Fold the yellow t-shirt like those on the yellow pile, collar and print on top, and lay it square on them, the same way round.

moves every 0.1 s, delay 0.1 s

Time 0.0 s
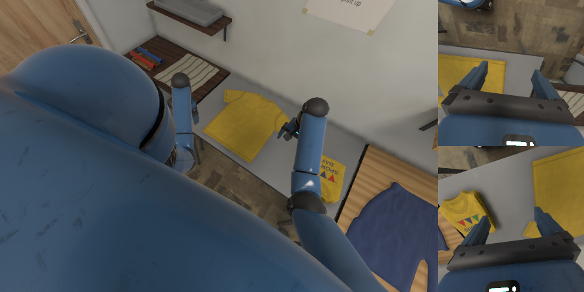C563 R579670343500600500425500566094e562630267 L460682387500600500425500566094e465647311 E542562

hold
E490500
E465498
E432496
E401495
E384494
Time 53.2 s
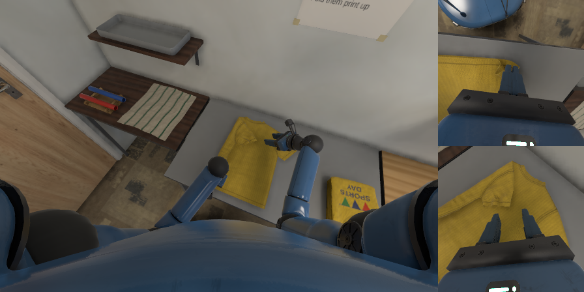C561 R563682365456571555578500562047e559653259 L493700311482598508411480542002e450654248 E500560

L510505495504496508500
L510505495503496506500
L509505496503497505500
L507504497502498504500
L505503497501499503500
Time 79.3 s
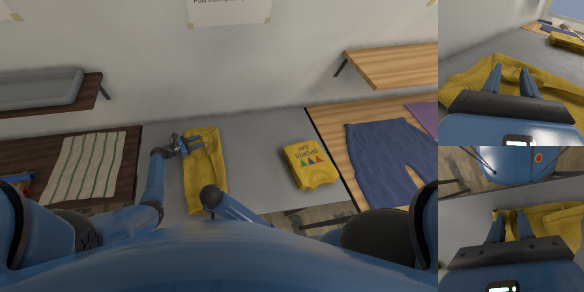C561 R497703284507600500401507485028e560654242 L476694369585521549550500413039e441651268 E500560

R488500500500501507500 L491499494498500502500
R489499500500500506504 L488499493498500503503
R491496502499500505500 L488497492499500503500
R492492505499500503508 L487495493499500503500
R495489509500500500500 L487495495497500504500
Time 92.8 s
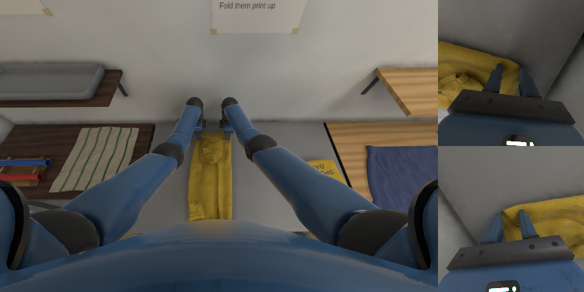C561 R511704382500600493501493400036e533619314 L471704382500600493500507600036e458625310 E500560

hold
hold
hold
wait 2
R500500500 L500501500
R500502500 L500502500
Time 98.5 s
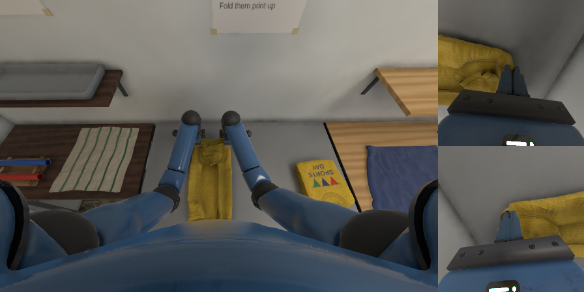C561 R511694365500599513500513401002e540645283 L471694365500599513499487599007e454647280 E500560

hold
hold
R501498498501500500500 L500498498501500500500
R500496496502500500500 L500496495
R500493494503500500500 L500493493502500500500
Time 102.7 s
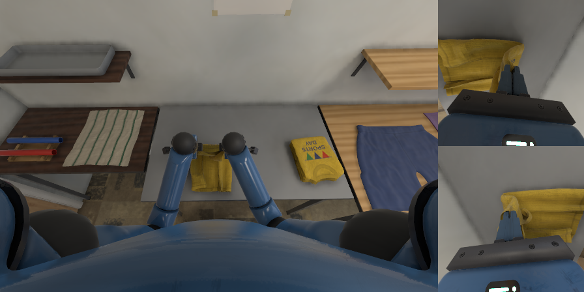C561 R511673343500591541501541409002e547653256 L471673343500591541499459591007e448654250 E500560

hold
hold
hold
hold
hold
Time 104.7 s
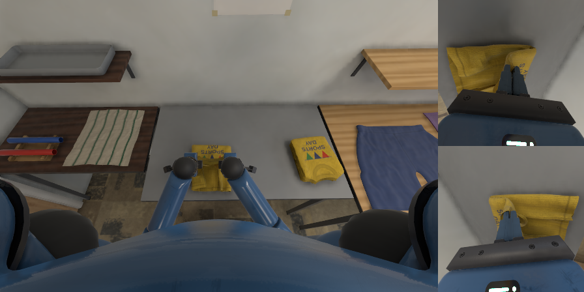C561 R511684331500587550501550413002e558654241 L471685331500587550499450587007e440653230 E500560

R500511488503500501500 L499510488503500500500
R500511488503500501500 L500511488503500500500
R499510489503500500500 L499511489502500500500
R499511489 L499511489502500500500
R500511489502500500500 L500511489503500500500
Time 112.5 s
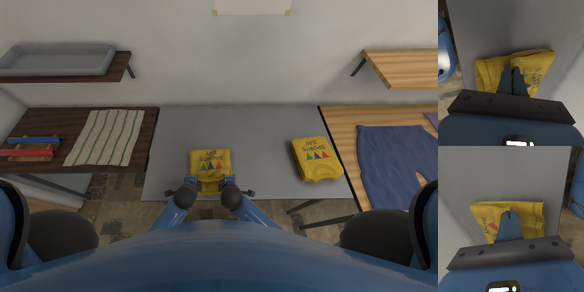C561 R510698316500584555501555416002e571651231 L470698315500584554499446584007e428647216 E500560

R501500504 L501500504 B496501500
R501499505 L501499505 B495501500
R502499507 L502499506 B493502500
R503500509 L503500508 B491502500
R502499510 L502500510 B490503500
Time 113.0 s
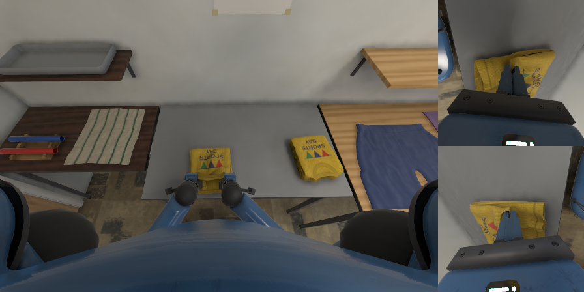C561 R511698319500584555501555416002e569652231 L471698318499584554499446584007e430649218 E500560

R503499510 L502499511 B489503501
R503500511 L503500511 B488503501
R503500513 L503500513 B487503500
R504499514 L504500514 B486504500
R504499515 L504500514 B485504500
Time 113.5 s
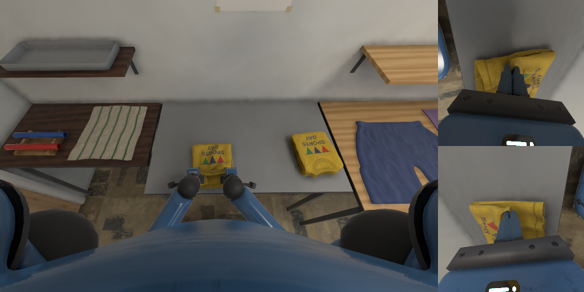C561 R513698325500584555501555416002e565653232 L473698325500584554499446584007e434651223 E500560

R504499515 L503499514 B485504500
R504499515 L504499515 B485504500
R504500515 L504500516 B485504501
R504500515 L504500516 B484503501
R504499516 L504499515 B484503500
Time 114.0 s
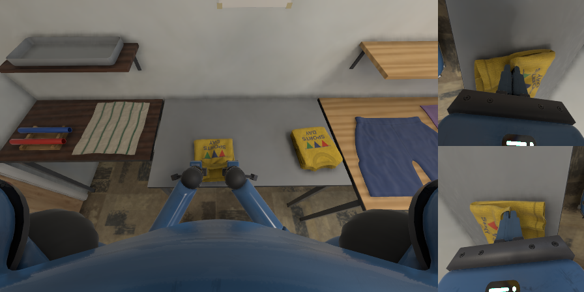C561 R515698334500584555501555416002e560654236 L475698334500584554499446584007e439653230 E500560

R504500515 L504499514 B485504500
R504500514 L504500514 B486504500
R503499514 L503500514 B486504500
R504500513 L503500513 B487503500
R503500512 L503499512 B488503500
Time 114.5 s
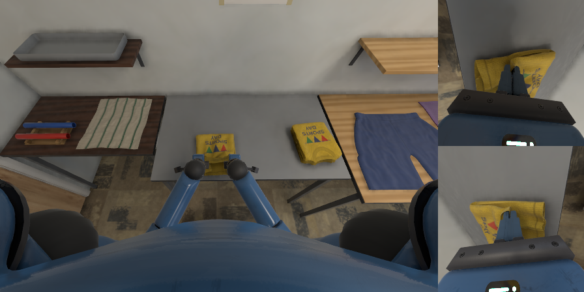C561 R517698342500584555501555416002e557654241 L477698342500584554499446584007e443654238 E500560

R503500510 L503500511 B489503500
R503500509 L503500510 B490503501
R502499509 L502500508 B492502501
R502499508 L502499507 B493502500
R502500506 L502500506 B494501500
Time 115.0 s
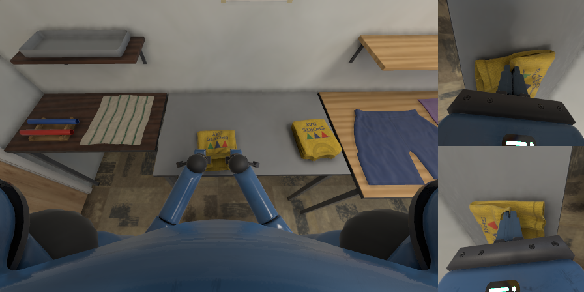C561 R518698348500584555501555416002e555654245 L478698347500584555499445584007e445654243 E500560

R501500504 L501500504 B496501500
hold
B499500500
R500500501
hold
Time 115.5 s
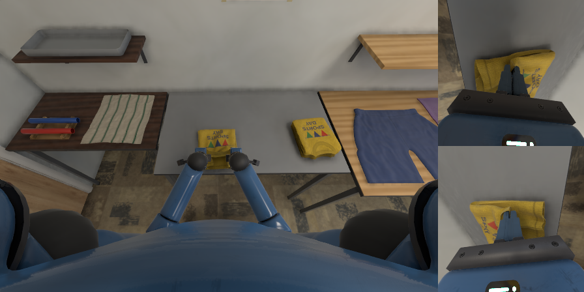C561 R519698349500584555501555416002e554654245 L479698348500584554499446584007e446654244 E500560

L500500500
L500500500
hold
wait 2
R500500498 L500500498
R500500496 L500500496
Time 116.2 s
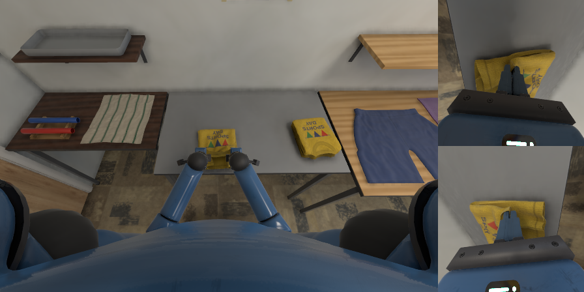C561 R519698349500584555501555416002e554654245 L479698348500584554499446584007e446654244 E500560

R500499494 L500500494
R500499492 L500500492
R500500490 L500500491
R500500489 L500499490
R500500489 L500499490
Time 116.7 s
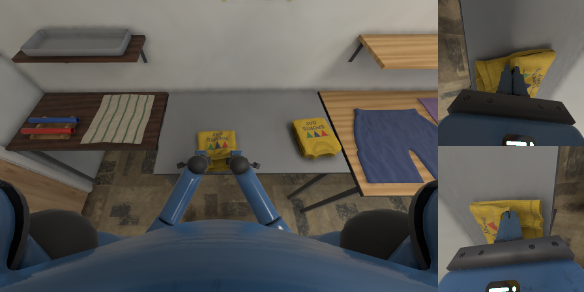C561 R518698344500584555501555416002e556654242 L479698344500584555499445584007e444654240 E500560

R500500489 L499500490
R500500489 L499500490
R500500489 L500500490
R500500489 L500500490
R500500490 L500500490
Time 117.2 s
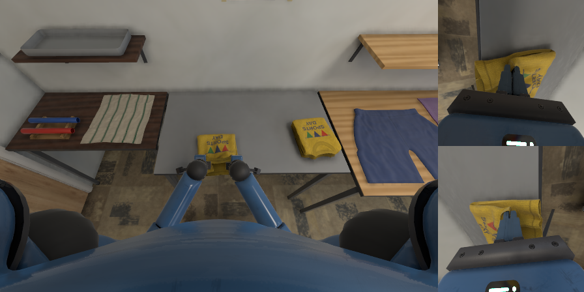C561 R519698338500584555501555416002e559654237 L479698339499584554499446584007e442654236 E500560

R500500490 L500500490
R500500489 L500500490
R500500490 L500500491
R500500491 L500500492500501500500
R500500493 L500500494
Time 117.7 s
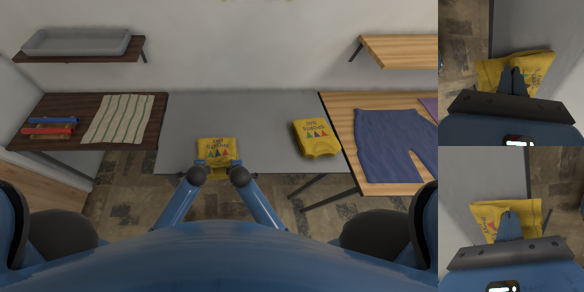C561 R519698333500584555501555416002e562653233 L479698333500584554500446584007e439653232 E500560

R500500495 L500500496
L500500498
hold
hold
hold
hold
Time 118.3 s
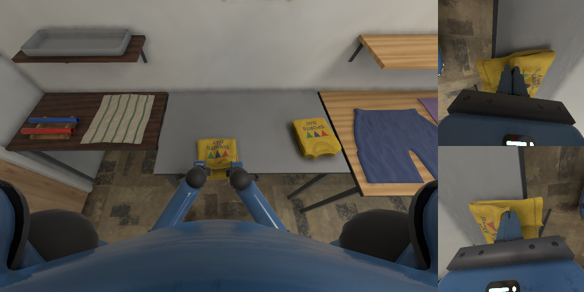C561 R519698331500584555501555416002e563653233 L479698332500584554500446584007e438653231 E500560

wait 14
R500500500499501500511 L500501499500499500506
R501501499499501500522 L500502499500499500517
L500502499
R500502499 L500502499
R500502498 L500502498
R500502497 L500502497
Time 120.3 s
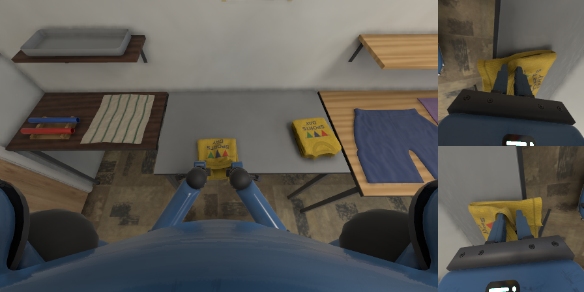C561 R519699331500584554500554416024e563653233 L479699332500584554499446584024e438653231 E500560

R500502497 L500502497
R500502496 L500501496
R500502494 L500501494
R500502492 L500502492
R500502490 L500503490
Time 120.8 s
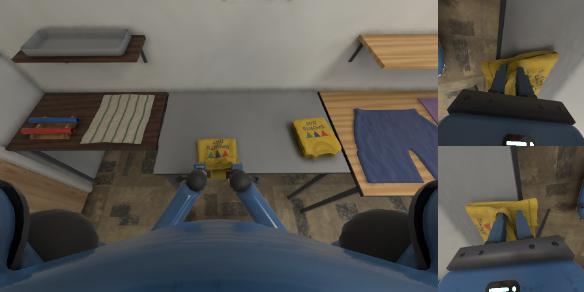C561 R519700328500584554500554416024e565652231 L479700329500584554499446584024e436652229 E500560

R500503488 L500504488
R500504488501500500500 L500504488501500500500
R499503488 L500503488
R500503488501500500500 L500503488501500500500
R500503488501500500500 L500503488502500500503
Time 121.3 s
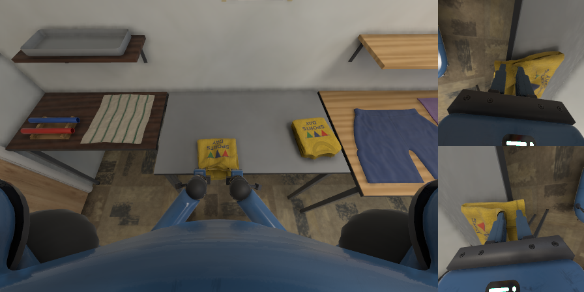C561 R519702322500583555500555417024e569651227 L479702323500583555499445583024e432651225 E500560

R500502488502500500500 L500502488502500500500
R500502487503500500503 L500501488503500500500
R499501488504500500500 L500501488503500500500
R500501488503500500506 L500501488503500500503
R500500488504500500500 L500501488504500500500
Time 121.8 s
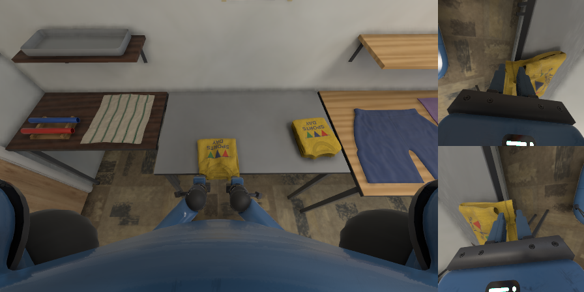C561 R519703315500580559500559420024e576649225 L479703316499580560499440580030e425649222 E500560

R500499488505500500507 L500500488505500500504
R500499488505500500500 L500499488505500500500
R500499489506500500500 L500498489506500500500
R500498490506500500500 L500498490506500500500
R500498492504500500504 L500499492504500500504
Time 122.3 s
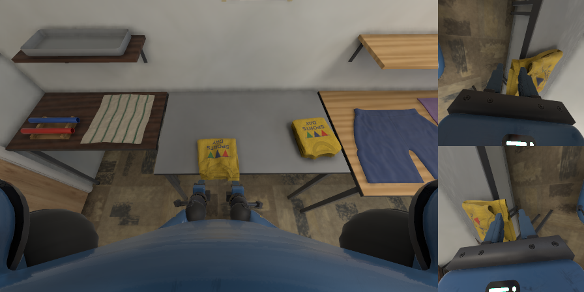C561 R519703309500574567500567426034e585646226 L479703310499574567499433574034e416646223 E500560

R500498495503500500500 L500499494503500500500
R500499496502500500500 L500499496502501500500
L500499498501501500500
R500500499
hold
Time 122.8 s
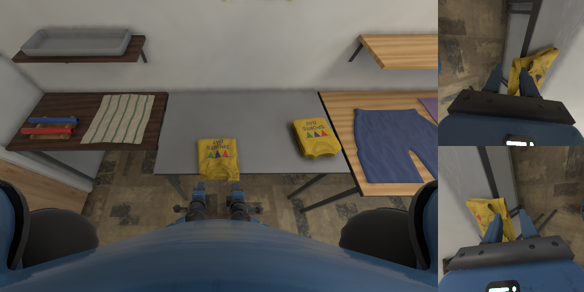C561 R519702306500571570500570429038e588646228 L479702307500571571500429571038e413645224 E500560

hold
R500500501502499500503 L500500500501500500503
R499500501503498500509 L501500501503501500509
R499501502503497500500 L501501502504503499500
R499501503504496501518 L501501502504504499518
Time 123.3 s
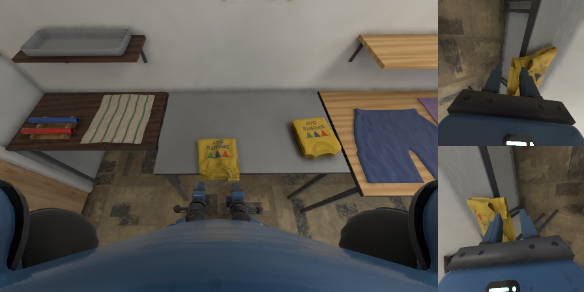C561 R518702307498568573502573432053e588645227 L479703308502568574501426568044e412645224 E500560

R499501504506495501500 L502501503506505500500
R499501505507494501509 L503501504507506499513
R499502507508494501500 L502502506507506499500
R498502507508494500509 L502502507507505499509
R498502507507494500500 L503502507507505499500
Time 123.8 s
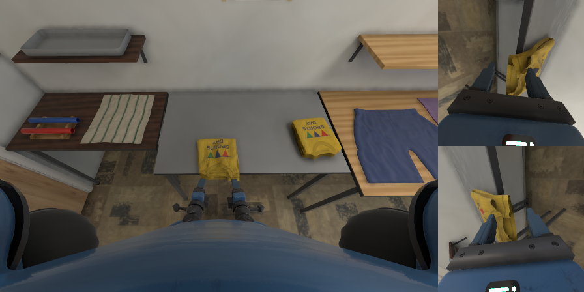C561 R518703310489558580507581442074e590644225 L480703311510559580507419558074e411644222 E500560

R498501508507495501507 L503501507507506499506
R498502509508495501500 L502501508508505499500
R498502509508495501500 L502502508508504499500
R499503510508496502500 L503503509508504498500
R499503511509498502500 L503503511509503498500
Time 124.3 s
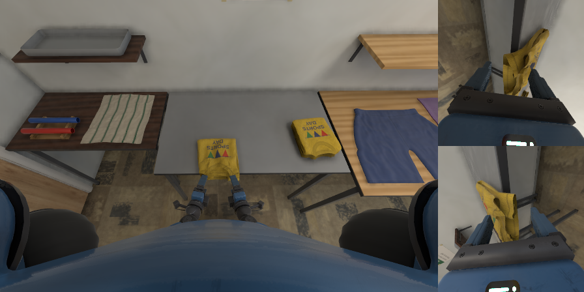C561 R517705315480546587510589455081e587644222 L482705315519546587509411545080e414644219 E500560

R498503511509498502500 L503503512509502498500
R497502513508498502503 L503502513508501498503
R498500514506499502500 L503500514506501498500
R498499515504499501500 L503499515504501499500
R498498515503500501500 L502498514503500500500
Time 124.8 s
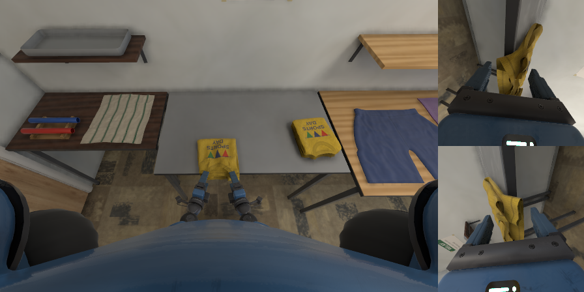C561 R515705324476533591508595468084e580647221 L484705324523533592508405532082e421647220 E500560

R499498514502500500500 L501498513502500500500
R499498511502500500500 L501498511
R499498508 L501498508501500500500
L500499504
hold
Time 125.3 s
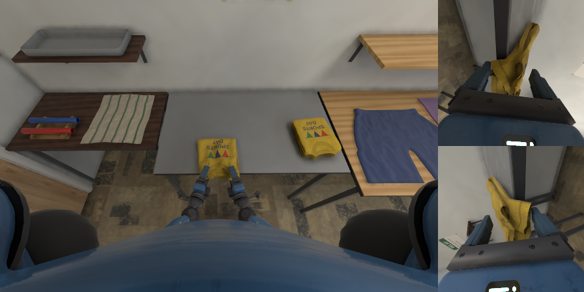C561 R515705328476531592508595470084e576648222 L484705328523531592508405530083e425648220 E500560

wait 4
R500499500500500500497
L500499499
R500498500 L500498499500500499496
R501496500 L500496500
R501495500500500500493 L500495500500500500491
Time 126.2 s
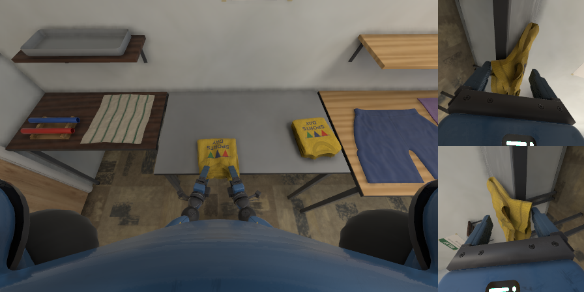C561 R515704328476530592508595470081e576648221 L484704328523531592507405530083e425648220 E500560

R500495500 L500495499
R500494500500500500496 L500494499500500500496
R500494500 L500494500
R500494500 L500494500
R500494500500500500494 L500494500500500500494
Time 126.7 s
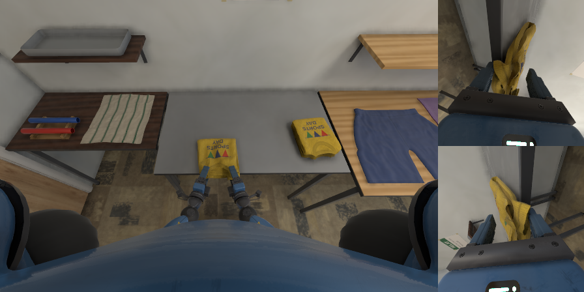C561 R515701328476531592508595470070e577647220 L484701327523531592507405530070e424647219 E500560

R501494499 L500494500
R501494499500500500494 L500494500500500500494
R500494500 L500494500
R500495501 L500495500
R500495502500500500495 L500495502500500500495
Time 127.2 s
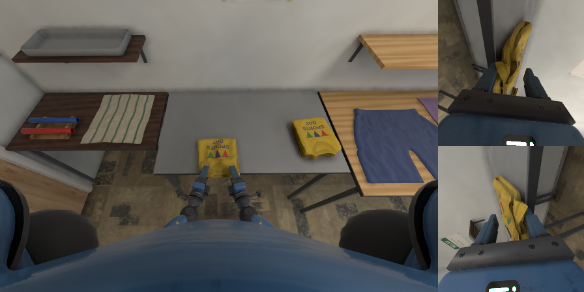C561 R515698328476531592508595470058e578647219 L484698327523531592507405530058e423647218 E500560

R500497504 L500496504
R500499505 L500498505
R500500505 L499500505
R500500505500501500497 L499501506500500500497
R500500506 L500501506
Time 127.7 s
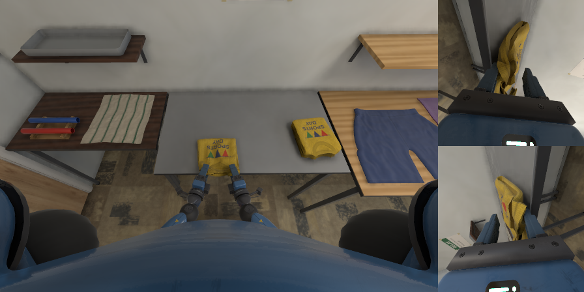C561 R515697330477531592508595470050e576647220 L484697330523531592507405530050e425647218 E500560

R500500506500500500500 L500500506
R500500506 L500500505
R500501505 L500501505
R500501504 L500501504
L500500503
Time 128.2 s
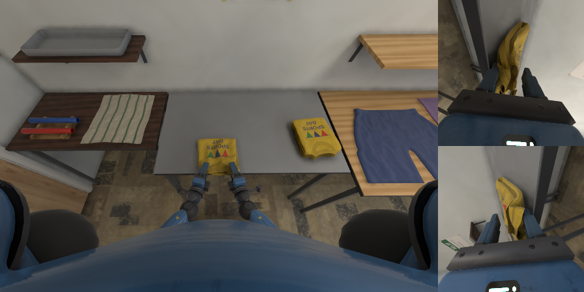C561 R515697333477531592508595470050e574648220 L484697333523531592507405530050e428648219 E500560

R500500501
R500500501
L500500500
hold
hold
hold
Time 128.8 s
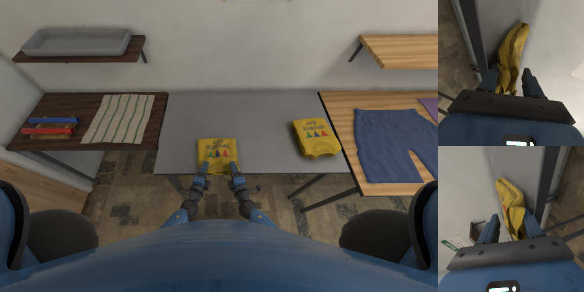C561 R515697334477531592508595470050e573648220 L484697333523531592507405530050e428648219 E500560

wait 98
R500500498500500500497 L500500499500499500497
R500500497 L500500497
R500500496 L500501495500500500493
R501501494 L500501495500500500490
R501501494500500500493 L500501495
R500501494500500500490 L500500495
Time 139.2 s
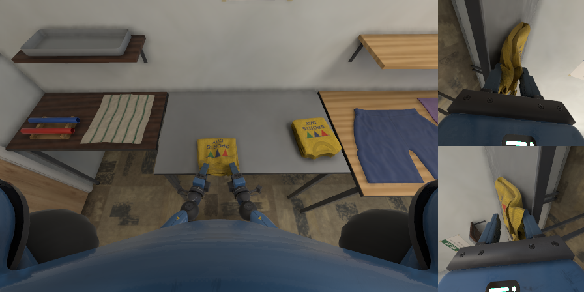C561 R516698331477531592508595470040e575648220 L484698331522531592507405530040e426648219 E500560

R500500495 L500500495
R500500496 L500500496
hold
L500500500500500500497
hold
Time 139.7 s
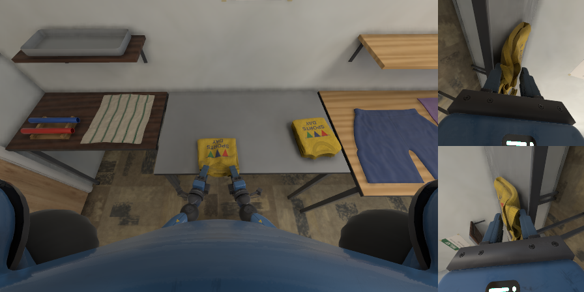C561 R515698329477531592508595470037e576647220 L484698329522531592507405530040e425647218 E500560

hold
hold
hold
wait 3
R500500500500500500497 L500500500500500500497
hold
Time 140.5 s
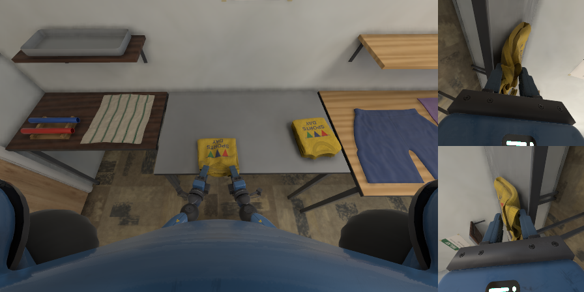C561 R515698329477531592508595470037e576647220 L484698329522531592507405530034e425648218 E500560

R500501500500500500489 L500501499500500500490
R500502499 L499501499500500500490
R500502499500499500490 L499502499500500500492
R500502499500499500490 L500502499
R500502499500500500493 L500502499500501500493
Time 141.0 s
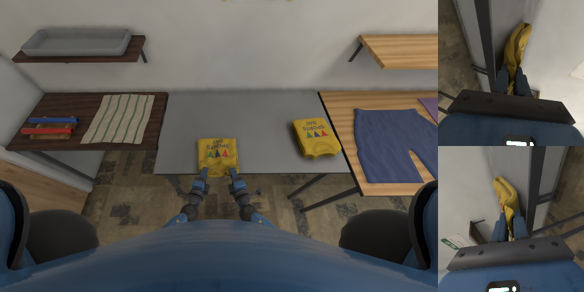C561 R515699329476531592508595470016e576647220 L484699329522531592507405530016e425647218 E500560

R500502499
R500502500500500500495 L499502499500500500495
R500502500500500500495 L500502499500500500495
R500502500 L500502499
hold
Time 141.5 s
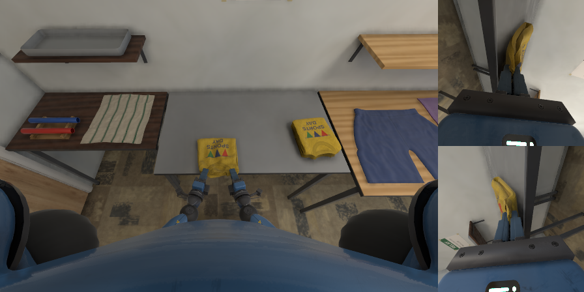C561 R515700329476531592508595470007e576648220 L483700329523531592507405530007e425647218 E500560

R500501499 L500501500
L500501500
hold
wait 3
R500497501499500500500 L500497501
R500493502 L500494501499500501500
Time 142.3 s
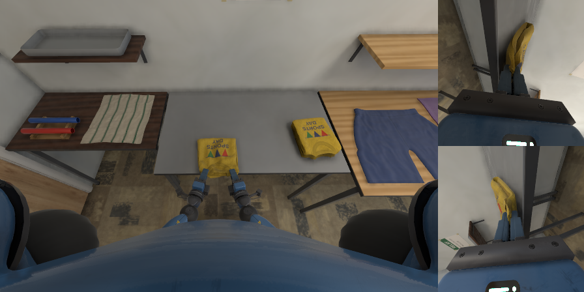C561 R515700329476531592508595470007e576647220 L483700329523531592507405530007e425647218 E500560

R500490503499500500500 L500490502498500501500
R501488504498500499500 L500487504498500501500
R501484506497500499500 L499484506498500501500
R500481507497500499500 L499482507497500501500
R500480508497500499500 L500481508496500501500
